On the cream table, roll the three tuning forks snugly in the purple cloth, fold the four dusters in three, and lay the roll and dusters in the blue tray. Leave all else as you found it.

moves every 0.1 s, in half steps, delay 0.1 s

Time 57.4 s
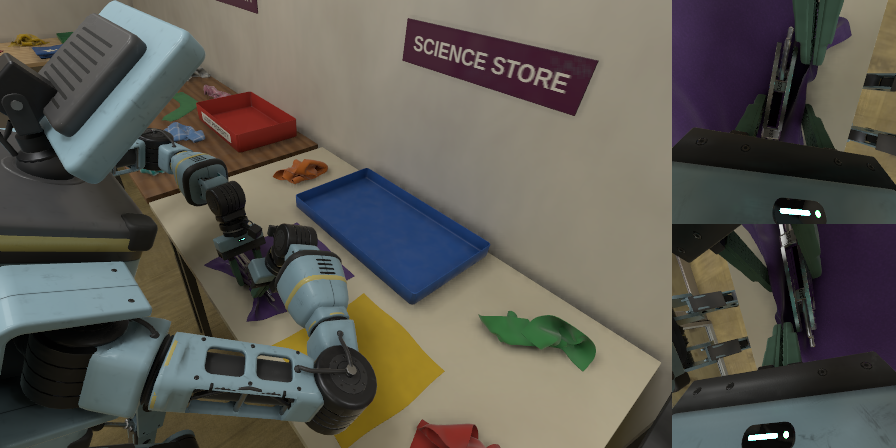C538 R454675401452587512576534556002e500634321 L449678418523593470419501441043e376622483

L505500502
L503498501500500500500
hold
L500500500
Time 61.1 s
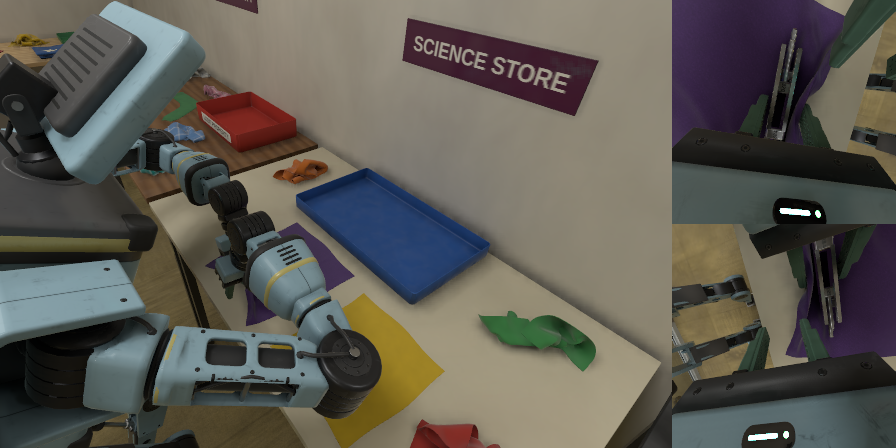C538 R444669396476596516580510559043e501629326 L449678419523593470419501441043e377622483

R479526495500500494500
R483532496500500496500
R489534498503500497500
R491532499
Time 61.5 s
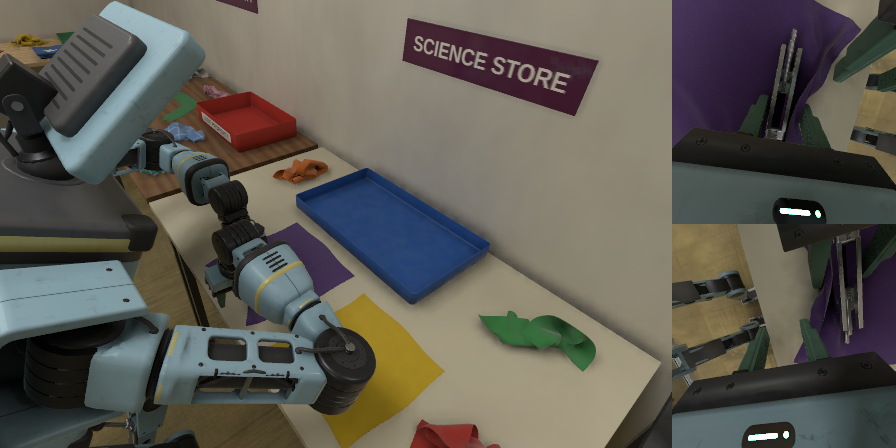C538 R441675395480596517581506559043e500633327 L449678419523593470419501441043e377622483

R495524498
R497514499
hold
hold
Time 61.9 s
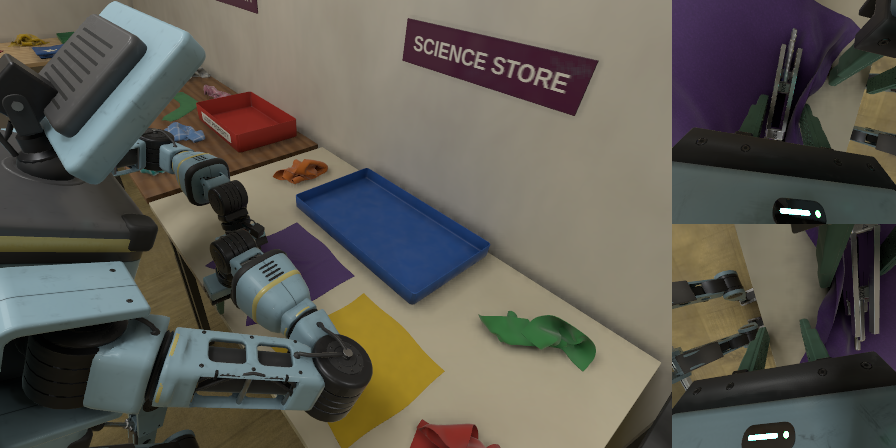C538 R440679395480596517581506559043e499635326 L449678419523593470419501441043e377622483

hold
R507500506
R515500511
R519500516
R521500516
